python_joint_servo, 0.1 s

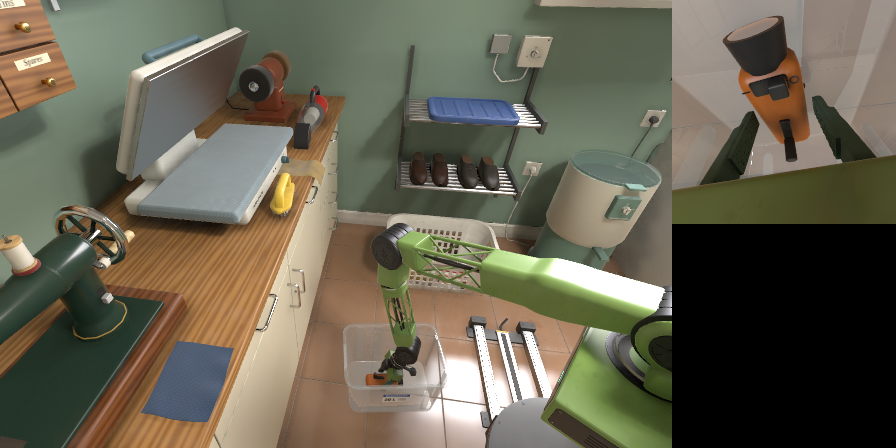R joints 2 103 98 -24 -37 -25, 661 42 37, 24 24 -94, -71 71 0, 72. Torso joints 530. Base. Camera 247 748 1473, 55 -57 -61, -72 -70 0
arm.servo_j([0.031, 1.796, 1.708, -0.425, -0.653, -0.440])
arm.gripper.move(0.072)
torso.move(0.530)
base.move(0.000, 0.000, 0.000)

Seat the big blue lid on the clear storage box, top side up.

arm.servo_j([0.034, 1.737, 1.794, -0.415, -0.675, -0.458])
